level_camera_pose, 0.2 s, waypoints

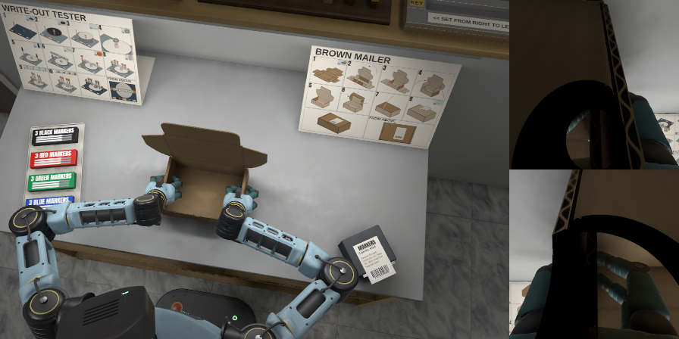R -60 1316 390, 11 79 61, -99 1 17, 5, tips 19 -14 129, 19 8 128, -19 8 127, -19 -14 129. L -291 1317 423, 6 80 60, -99 -2 13, 6, tips 18 10 129, 19 -12 129, -19 -13 129, -19 9 129. Base. Camera 2165, -2 94 33, 100 2 0
R485829348511579561401501517005t500500500i500500500m500500500r500500500 L427829356506580560401498513006t500500500i500500500m500500500r500500500 B500500500

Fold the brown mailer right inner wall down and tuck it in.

R485832348511577563401501516000t500505499i500495498m500496499r500510497 L428830356507579561401498514000t500495498i500504498m500505498r500490495
